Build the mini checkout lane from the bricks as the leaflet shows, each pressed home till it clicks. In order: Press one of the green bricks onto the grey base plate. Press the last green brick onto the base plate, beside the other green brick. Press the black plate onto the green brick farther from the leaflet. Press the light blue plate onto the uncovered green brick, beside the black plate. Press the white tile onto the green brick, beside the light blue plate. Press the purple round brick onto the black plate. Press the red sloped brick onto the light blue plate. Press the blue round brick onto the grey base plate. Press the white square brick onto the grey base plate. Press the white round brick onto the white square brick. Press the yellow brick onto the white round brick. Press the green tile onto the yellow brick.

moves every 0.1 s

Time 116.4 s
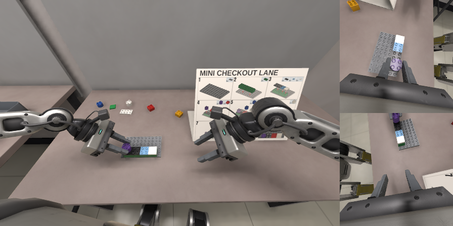C546 R526589290441581498498500600048e619555254 L464599299564577502502500400030e376529258

L499506500500501500500
L500505500
L500504500
L500505500
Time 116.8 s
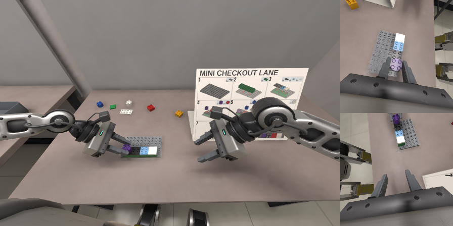C546 R526589291441581499498500600048e619555254 L464601299565576501501500400030e377530258

L500507499499500501500
L500510499
L500510498499500502500
L499511498
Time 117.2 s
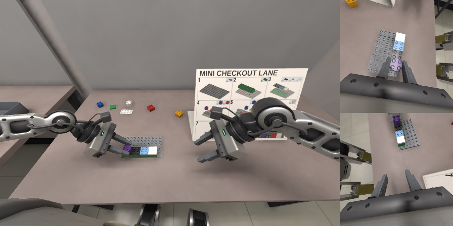C546 R526589291441581499498500600048e619556254 L464602300564577501502500400030e377532259

hold
R500500501
hold
L499509498
L500505499500500501500
L500501500500500500518
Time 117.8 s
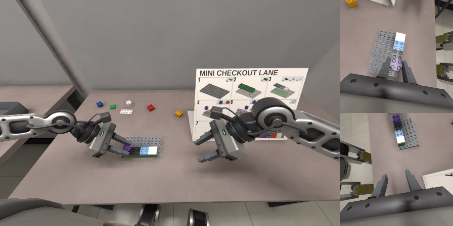C546 R526589291441581498498500600048e619555254 L464602299564577501502500400030e377531258

L500500500
hold
hold
L500499500
L500495500
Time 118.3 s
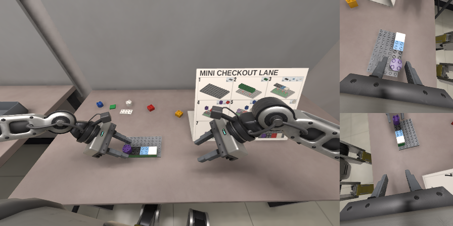C546 R526589291441581498498500600048e619555254 L464602299564577501502500400048e377531258

L499489501
L496482503
L491478506
L481480512500501501500
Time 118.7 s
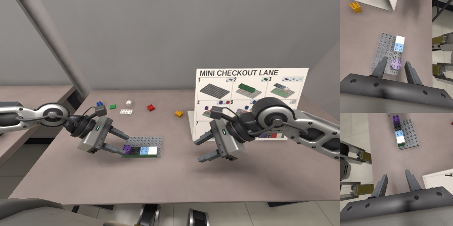C546 R526589291441581498498500600048e619555254 L461594301564577501501500400048e376523256

L470485518
L462492523500501502500
L457500527
L455506528500500502500
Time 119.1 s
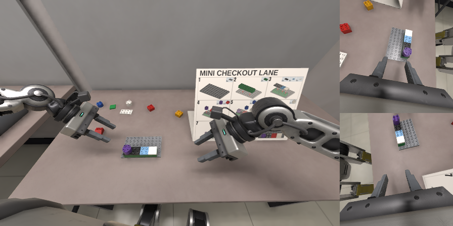C546 R526589291441581498498500600048e619555254 L446591311562578500500500400048e376520254

L455511527500501502500
L458515526500501502500
L462518524500500502500
L470520518500500502500
